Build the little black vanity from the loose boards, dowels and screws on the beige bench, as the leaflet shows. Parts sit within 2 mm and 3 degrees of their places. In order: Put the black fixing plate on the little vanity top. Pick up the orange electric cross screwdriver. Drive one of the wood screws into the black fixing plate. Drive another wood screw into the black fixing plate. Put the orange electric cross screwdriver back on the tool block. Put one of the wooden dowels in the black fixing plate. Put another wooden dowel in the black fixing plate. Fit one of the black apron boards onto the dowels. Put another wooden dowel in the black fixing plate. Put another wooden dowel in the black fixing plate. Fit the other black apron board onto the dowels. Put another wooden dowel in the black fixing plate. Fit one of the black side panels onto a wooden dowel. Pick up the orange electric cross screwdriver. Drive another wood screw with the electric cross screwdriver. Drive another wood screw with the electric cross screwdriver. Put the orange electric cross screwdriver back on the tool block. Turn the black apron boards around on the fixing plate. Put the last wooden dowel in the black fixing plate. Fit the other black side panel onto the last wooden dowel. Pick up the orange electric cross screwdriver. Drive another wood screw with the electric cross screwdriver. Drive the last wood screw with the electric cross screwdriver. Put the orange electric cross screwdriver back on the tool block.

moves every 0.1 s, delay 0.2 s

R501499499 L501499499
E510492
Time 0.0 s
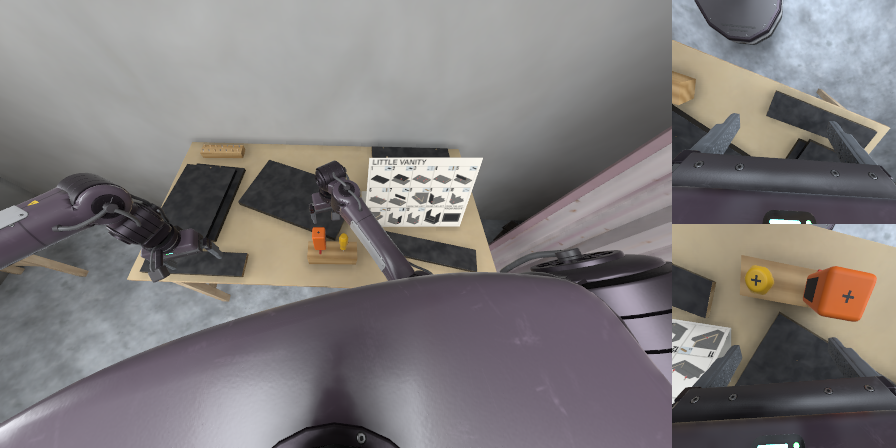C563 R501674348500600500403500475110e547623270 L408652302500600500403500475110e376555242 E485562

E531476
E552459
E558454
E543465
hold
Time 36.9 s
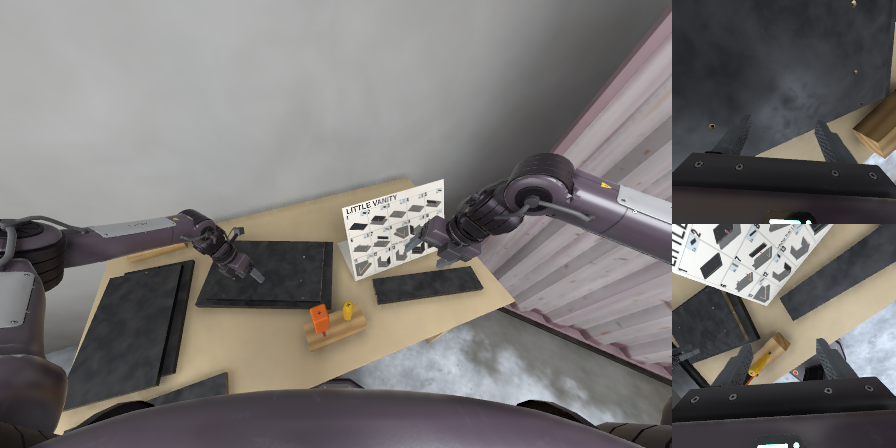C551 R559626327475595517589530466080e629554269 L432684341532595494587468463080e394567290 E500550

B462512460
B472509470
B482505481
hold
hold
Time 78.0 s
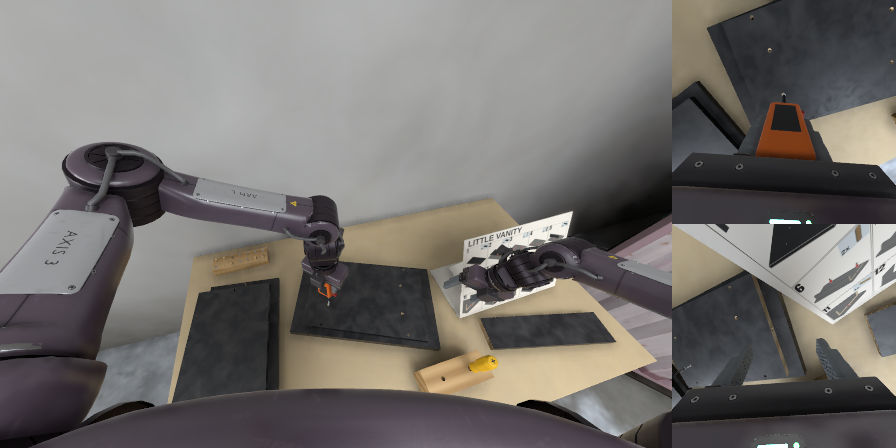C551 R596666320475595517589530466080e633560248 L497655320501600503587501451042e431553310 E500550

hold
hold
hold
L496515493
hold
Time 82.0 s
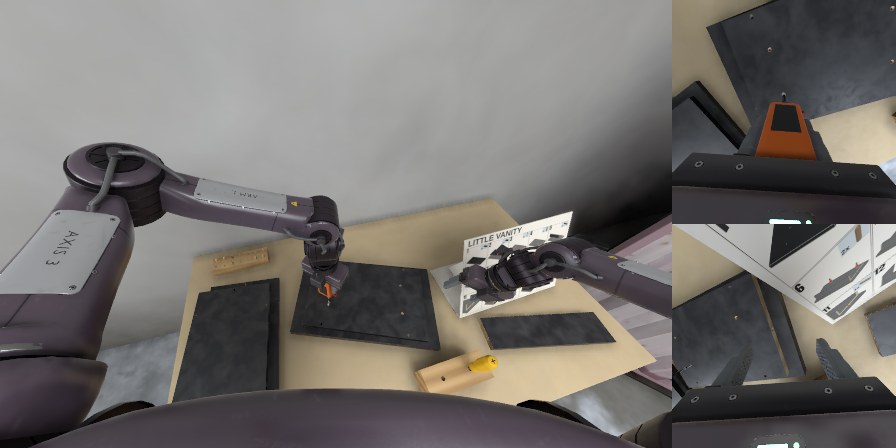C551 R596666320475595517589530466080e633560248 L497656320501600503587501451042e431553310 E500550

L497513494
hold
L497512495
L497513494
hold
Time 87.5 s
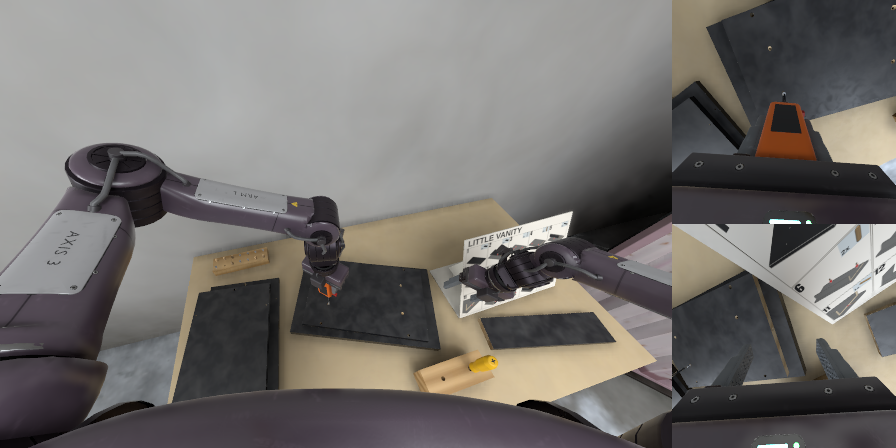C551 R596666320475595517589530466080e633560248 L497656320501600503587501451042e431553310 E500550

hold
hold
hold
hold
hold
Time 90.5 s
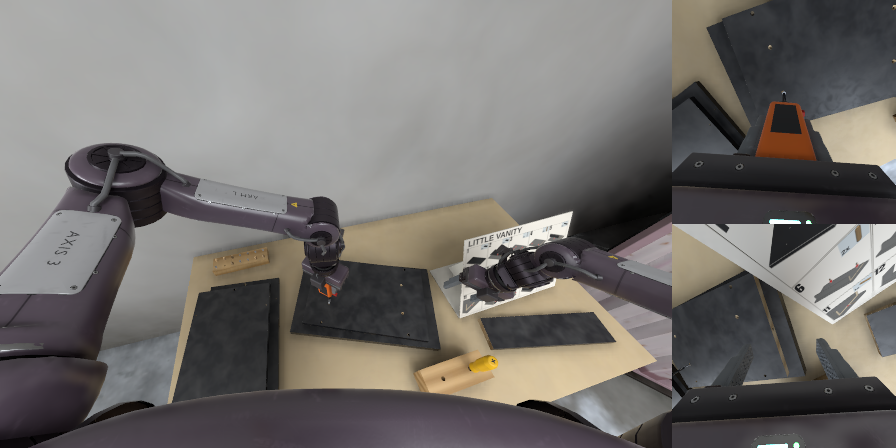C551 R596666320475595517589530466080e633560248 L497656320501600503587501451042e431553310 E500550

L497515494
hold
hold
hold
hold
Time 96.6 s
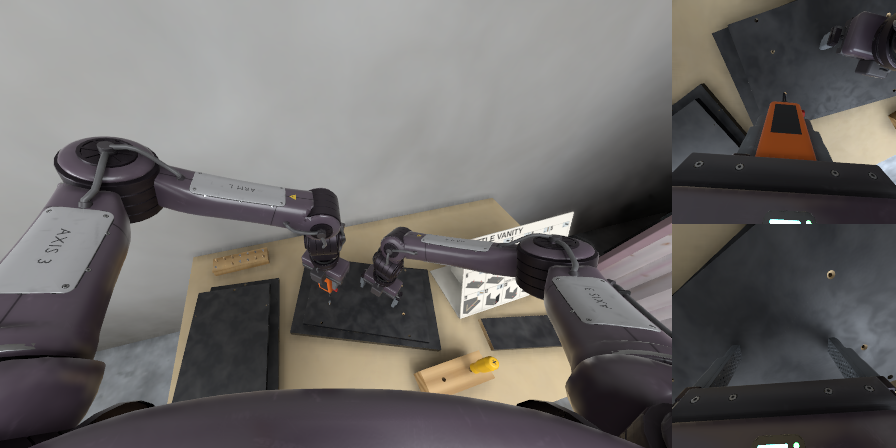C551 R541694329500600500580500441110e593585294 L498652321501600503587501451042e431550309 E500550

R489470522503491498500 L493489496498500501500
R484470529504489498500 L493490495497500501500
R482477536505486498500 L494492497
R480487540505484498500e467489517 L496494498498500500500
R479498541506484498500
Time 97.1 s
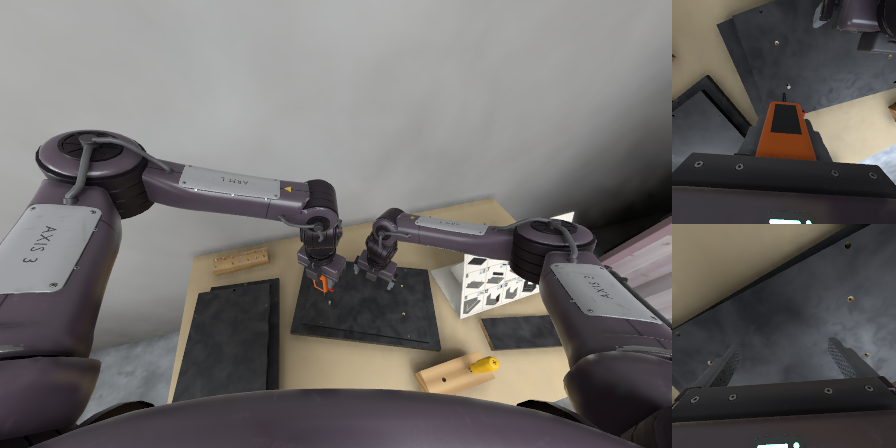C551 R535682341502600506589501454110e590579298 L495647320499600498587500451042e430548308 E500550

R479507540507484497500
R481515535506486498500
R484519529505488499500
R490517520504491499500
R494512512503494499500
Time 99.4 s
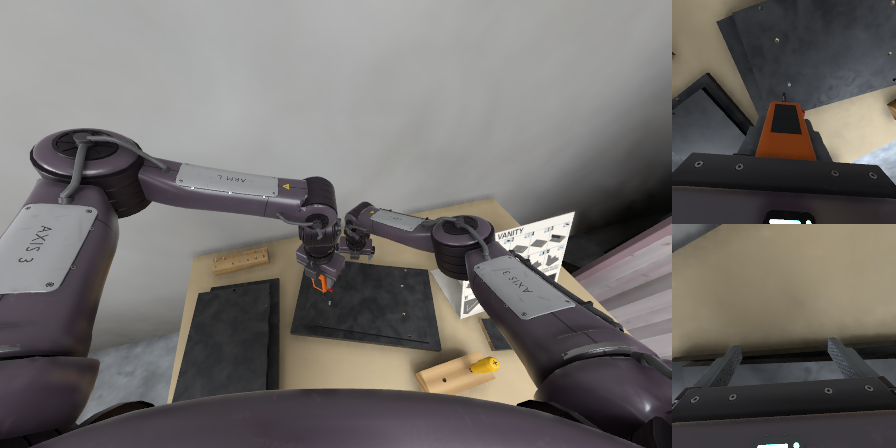C551 R522693367502598520599500489110e559584303 L494646319499600497587499451042e429547308 E500550

R500502494
R500500493
R501499493
R500499493
R500499493
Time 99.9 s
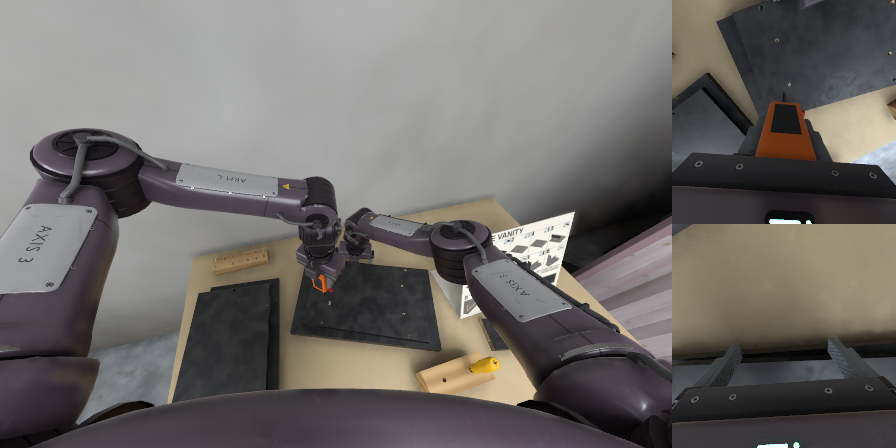C551 R522696365503598521599500489110e559585303 L494646319499600497587499451042e429547308 E500550

R500499494
R501500495
R501500495
hold
hold
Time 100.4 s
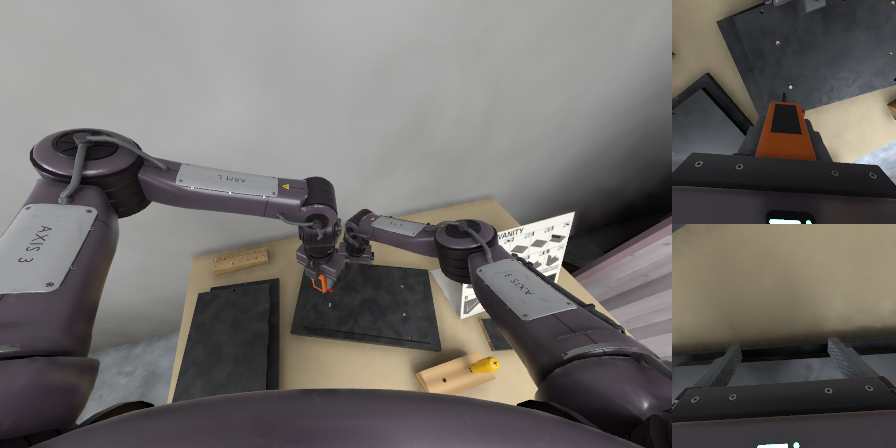C551 R521696364502598521599500488110e561585303 L494646319499600497587499451042e429547308 E500550

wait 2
R500499497
hold
R499500496
R498500496
hold
R498499497
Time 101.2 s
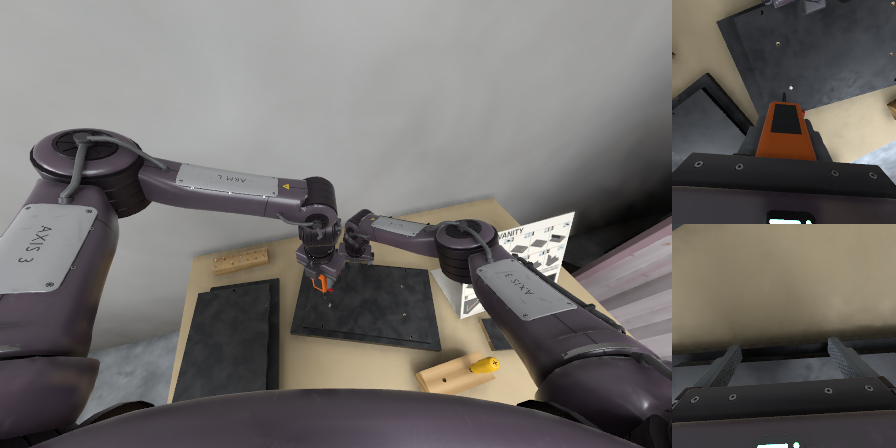C551 R521696363502598521599500488110e561585303 L494646319499600497587499451042e429547308 E500550

R498499497
hold
R499499497500499500500
hold
hold
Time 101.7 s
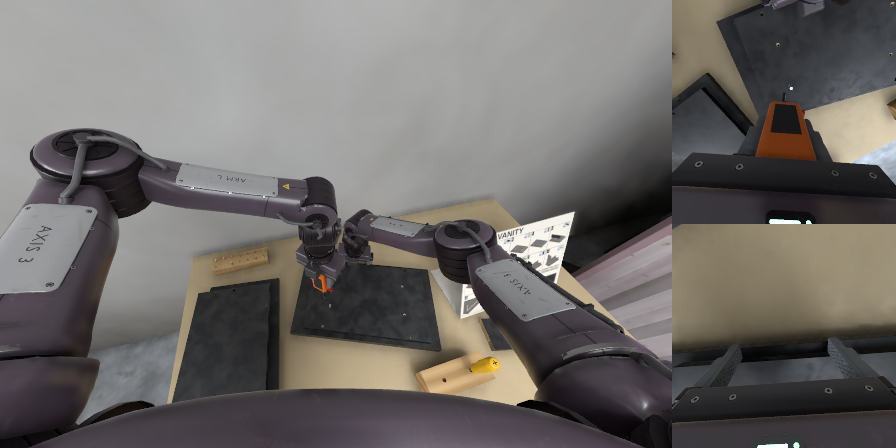C551 R521696363503598521599500488110e561585303 L494646319499600497587499451042e429547308 E500550

hold
R500498499
R500496500
R500490502
R502484502
R507481498500504500500
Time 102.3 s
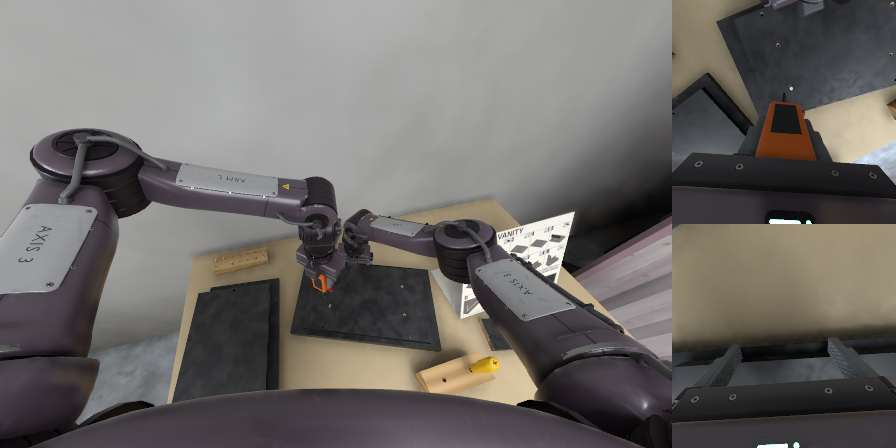C551 R520696363502598521599500489110e560585303 L494646319499600497587499451042e429547308 E500550

R514481493500509500500
R524485486500515500500
R533491479499521500500
R539496473499526501500
R542498471499528501500e536501489
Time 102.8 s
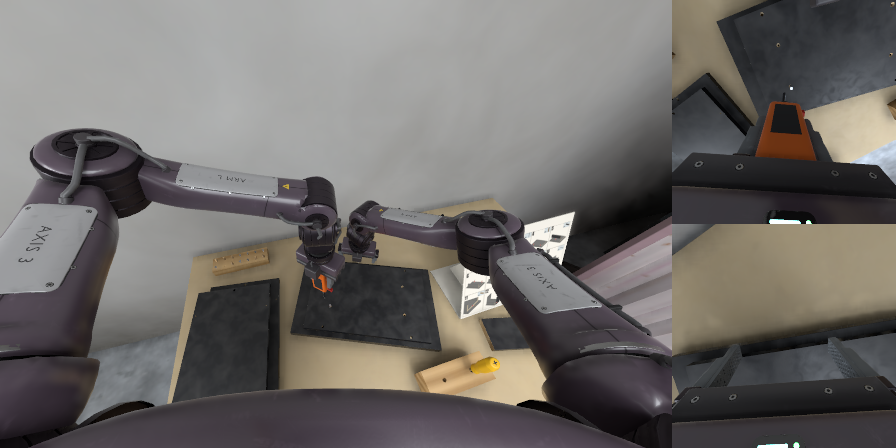C551 R526687361505598520597500476110e571580304 L494646319499600497587499451042e429547308 E500550

R543499471499529500500e532501488
R542500471500529500500e531502486
R542500470500529500500
R542499470499529501500
R541499470499529501500
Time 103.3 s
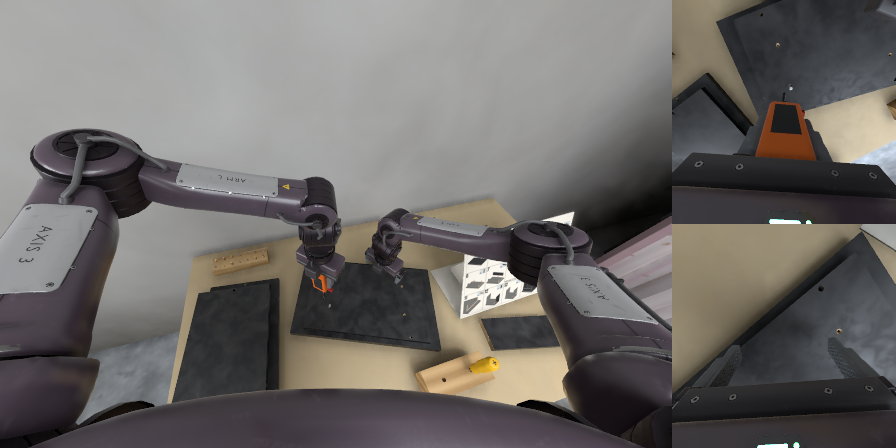C551 R549686346513598515572501430110e591581297 L494646319499600497587499451042e429547308 E500550

R541500470499529500500
R542500470499529500500
R540500471499529501500
R535503474499525501500
R528506479500520500500
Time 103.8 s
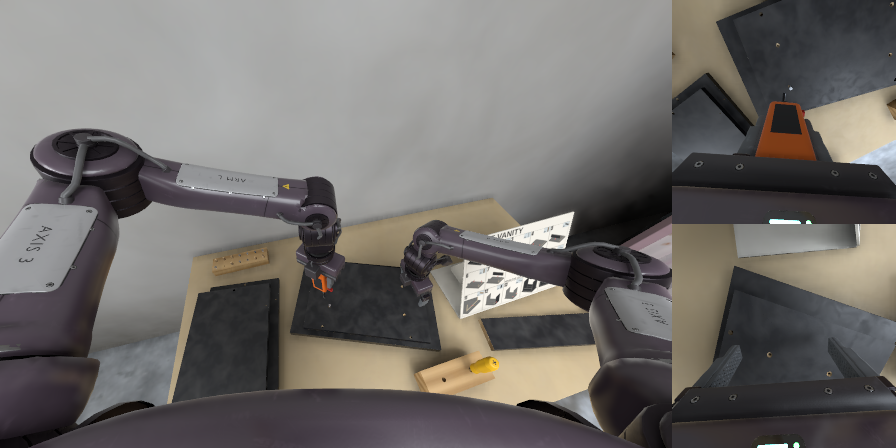C551 R572686330517598504523500403110e609581284 L494646319499600497587499451042e429547308 E500550

R518507486500513500500
R509507492499507500500
R503504497
hold
hold
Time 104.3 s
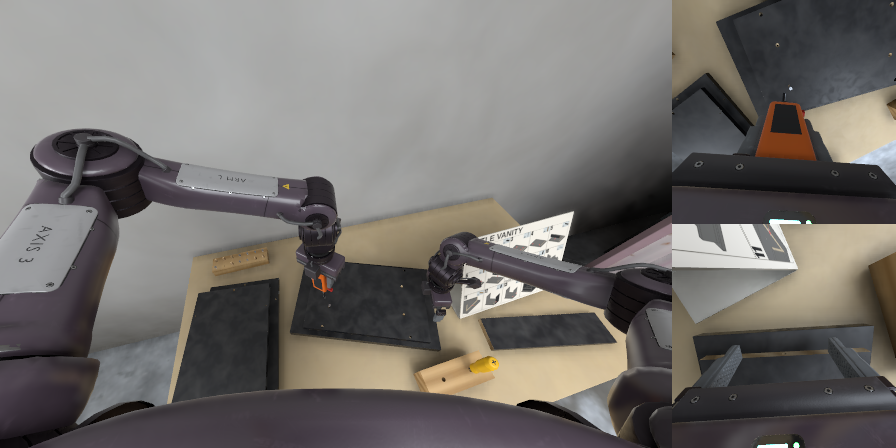C551 R585690321517599498490499401110e616581276 L494646320499600497587500451042e429547308 E500550

hold
hold
hold
R498499499
R498498500
hold
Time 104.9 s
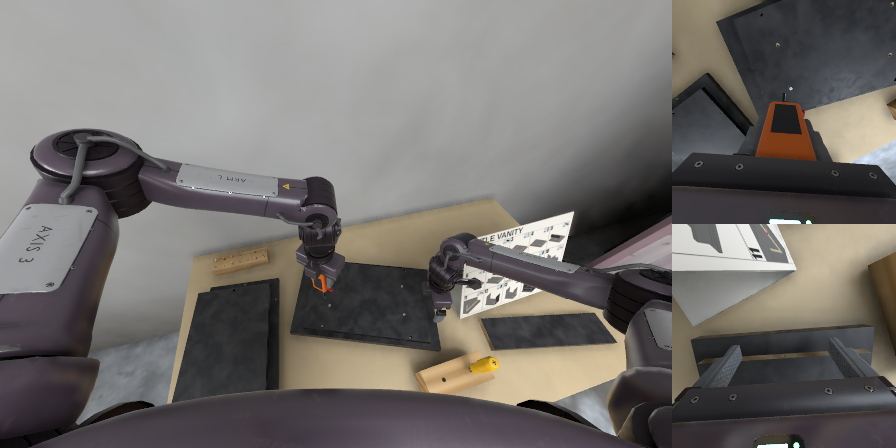C551 R586690321517599497490499401110e616581276 L494646320499600497587500451042e429547308 E500550

hold
hold
R499502499501501500500
R499505499
R499508499
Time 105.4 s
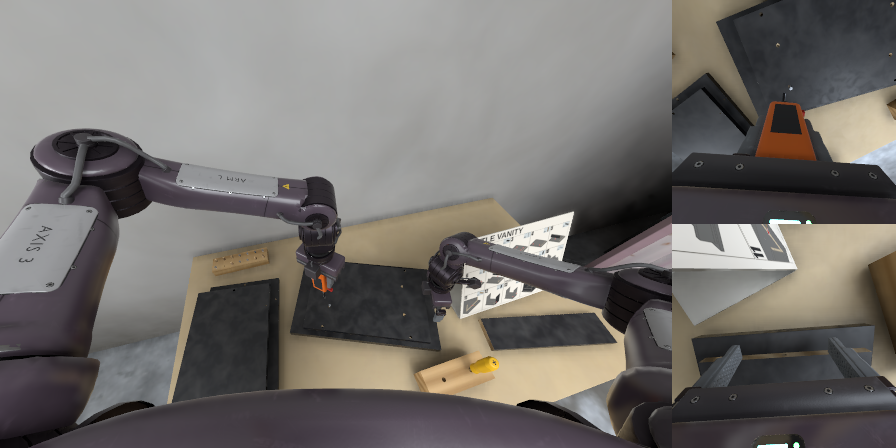C551 R585690321517599497490499401110e616581276 L494646320499600497587500451042e429547308 E500550

R498510499501500499500
R498510499
R497508500
R496505500500501500500
R495502500
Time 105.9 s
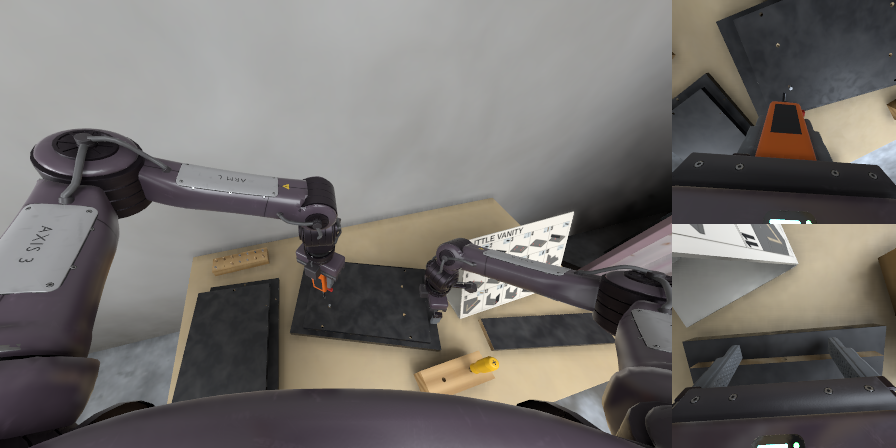C551 R585695321517598498489500401110e614583276 L494646320499600497587500451042e429547308 E500550

R495499500
R496498500
R496498500e496498506
R495498501
hold
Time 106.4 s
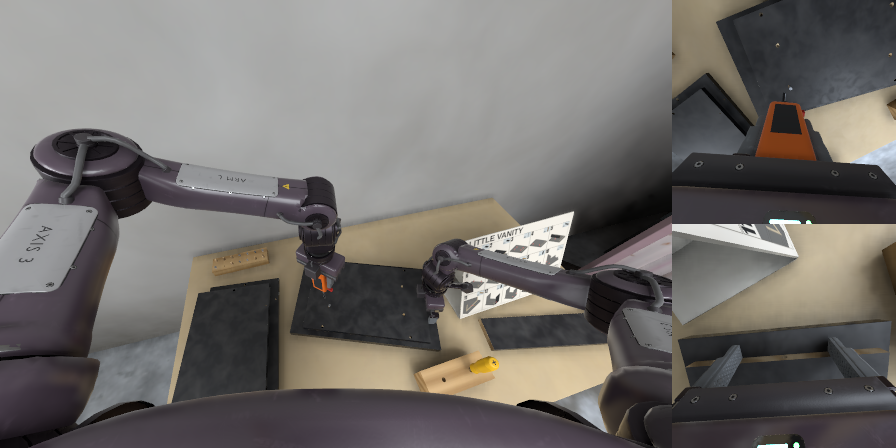C551 R583697321518598498488500401110e612585278 L494646319499600497587500451042e429547308 E500550

R495499500
R496499500
hold
hold
hold
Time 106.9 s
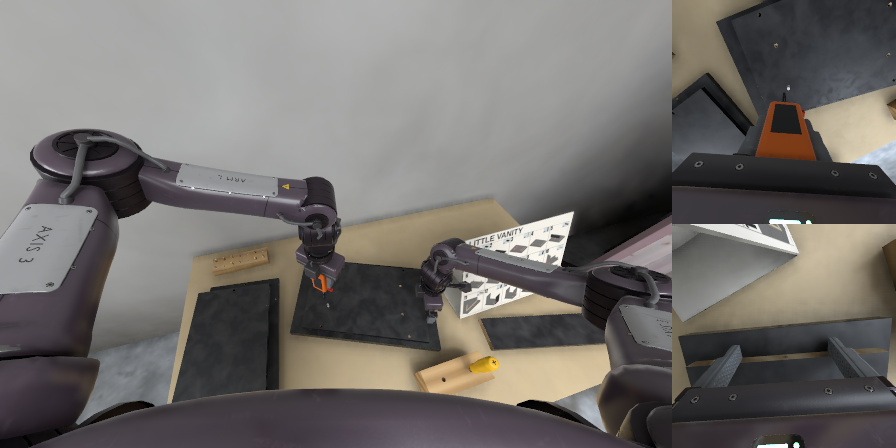C551 R583697322518598498488500401110e612584279 L494646320499600497587500451042e429547308 E500550

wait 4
R497499500
hold
hold
hold
L500500499
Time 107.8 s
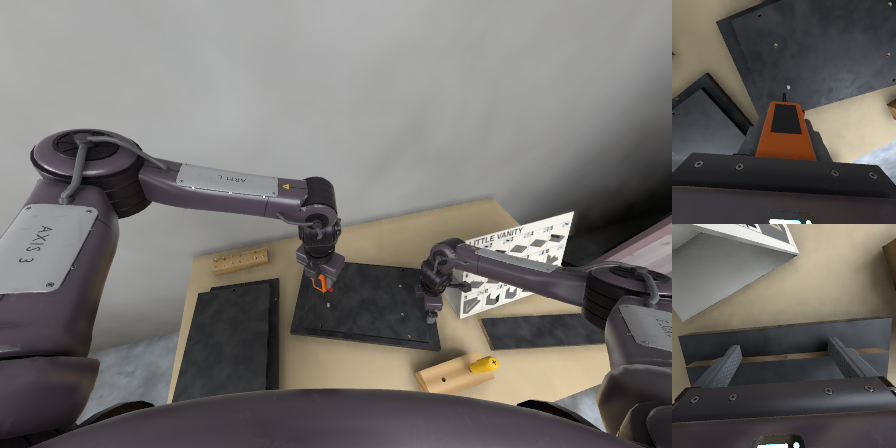C551 R583697322518598498488500401110e612584279 L494646320499600497587500451042e429547308 E500550

L501502498
L502505498
L503507498
L503508498
L503508498
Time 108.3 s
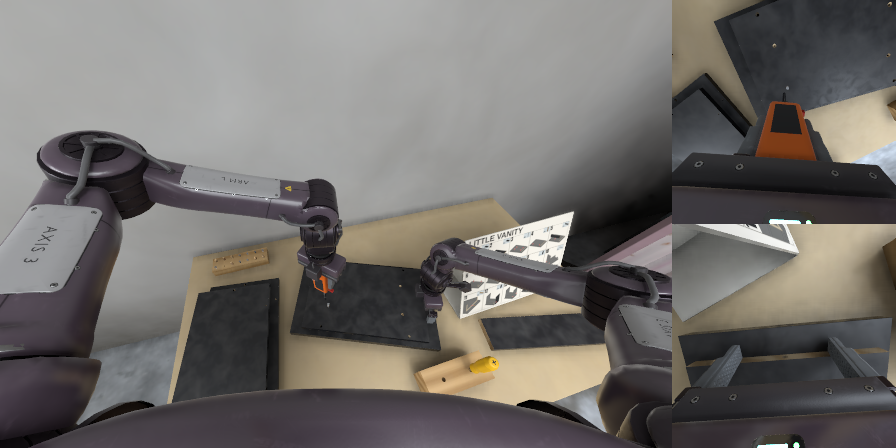C551 R582697322518598498488500401110e612584279 L495648319499600497587500451042e430548308 E500550

L502508498
L501507499
L500504499
L499501499
hold
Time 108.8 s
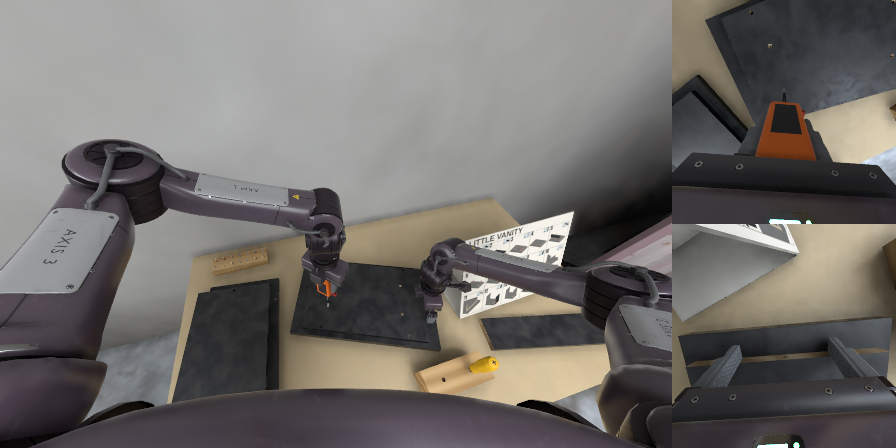C551 R582697322518598498488500401110e612584279 L497653319499600497587500451042e432552309 E500550

L498499499
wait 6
L498498499
hold
hold
hold
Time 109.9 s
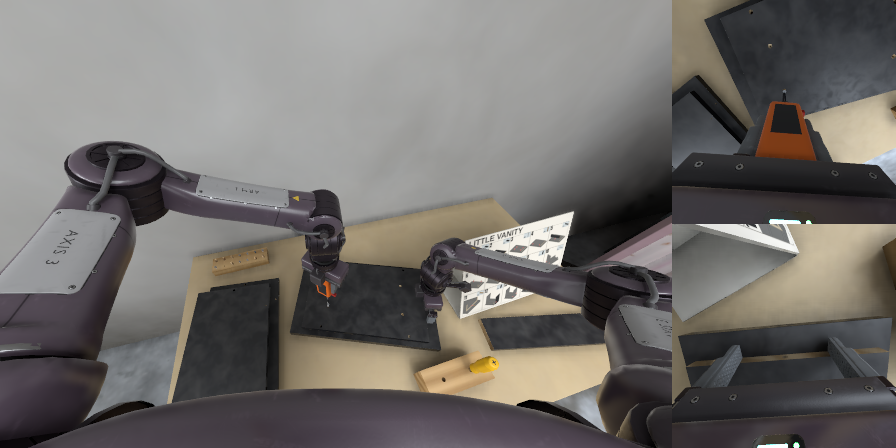C551 R582697322518598498488500401110e612584279 L496654319499600497587500451042e432552309 E500550

L500500499
L500502499
L499502499
L499502499
L499503499
L499502498
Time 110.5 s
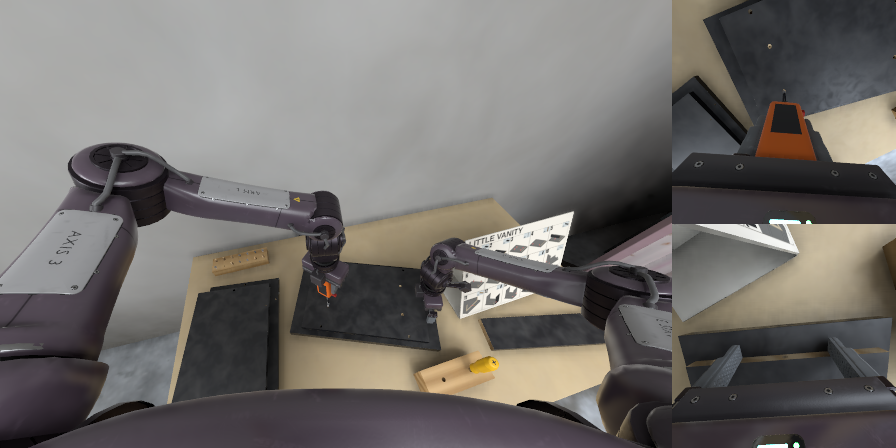C551 R582697322518598498488500401110e611584279 L497655319499600497587500451042e432553309 E500550

L498501498
L498501498
hold
hold
L499502498
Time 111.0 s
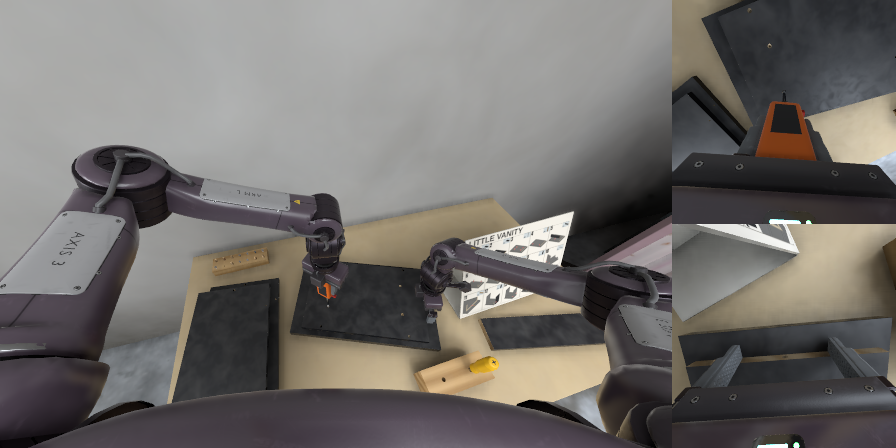C551 R582697322518598498488500401110e611584279 L497657319499600497587500451042e432554309 E500550

L499504498
L499507498
L498510497500500500500
L498512497
R498499501500499500500 L497512497
